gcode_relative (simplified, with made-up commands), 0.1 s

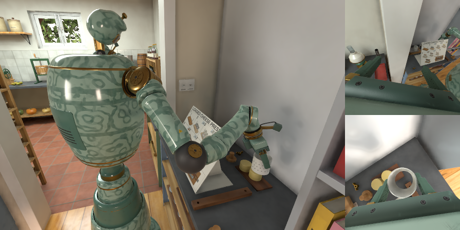R 258 -664 175, 18 -39 -90, -88 -47 3, 67. L 464 301 501, 40 -80 -45, -91 -40 -10, 110. Base. Camera -392 -657 593, 77 51 -38, 55 -83 -1

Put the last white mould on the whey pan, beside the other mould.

T1 G91 G1 X17.9 Y11.3 Z6.4 A-0.3 B0.1 C4.5 S63.9
